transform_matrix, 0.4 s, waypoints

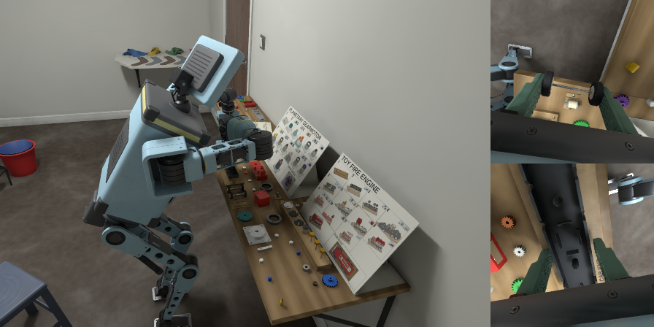R 349 119 39, 0 0 -100, -100 -1 0, 56. L 400 344 95, 0 0 -100, 100 0 0, 71. Base. Camera 33 -1229 871, 25 82 -51, 96 -27 4
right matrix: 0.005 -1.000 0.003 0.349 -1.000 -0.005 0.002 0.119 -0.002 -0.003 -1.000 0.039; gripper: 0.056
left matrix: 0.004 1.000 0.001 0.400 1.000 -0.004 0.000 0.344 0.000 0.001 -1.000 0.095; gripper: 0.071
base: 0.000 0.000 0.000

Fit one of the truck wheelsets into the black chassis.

right matrix: 0.005 -1.000 0.000 0.349 -1.000 -0.005 -0.003 0.119 0.003 0.000 -1.000 0.056
left matrix: 0.002 1.000 -0.001 0.400 1.000 -0.002 0.001 0.344 0.001 -0.001 -1.000 0.095; gripper: 0.062
base: 0.000 0.000 0.001
